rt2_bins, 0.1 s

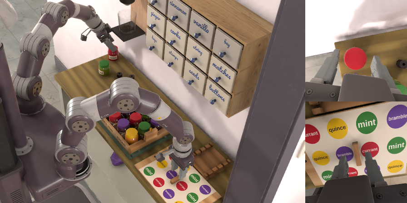R 391 -387 59, 1 1 -100, 0 -100 -1, 36. L 587 395 88, 46 -18 -87, -37 -93 -1, 65. Base. Camera -298 -1073 1357, 45 56 -70, 81 -59 4

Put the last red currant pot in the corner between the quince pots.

0 128 128 128 128 128 128 158 128 128 123 128 128 128 79 128 128 128
